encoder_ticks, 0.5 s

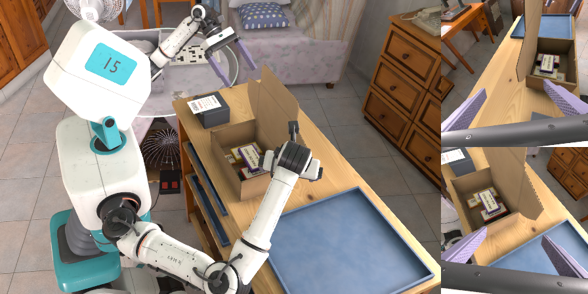R joints 106 57 -65 88 -70 95 -14, 511 -251 1050, 32 47 -82, 81 -59 -2, 123. L joints 87 41 -36 71 -81 98 -32, 578 215 1063, 32 -68 -66, -91 -41 -2, 128. Torso joints 194. Base. Camera 66 -832 1856, 27 65 -71, 92 -38 0
3248,2698,1307,3044,1252,3126,1893,123,3035,2519,1639,2861,1121,3163,1685,128,194,0,0,2048

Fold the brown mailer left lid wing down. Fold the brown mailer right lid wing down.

3291,2488,1303,2607,1251,3258,1501,123,3205,2388,1506,2630,1108,3282,1570,128,193,0,0,2048
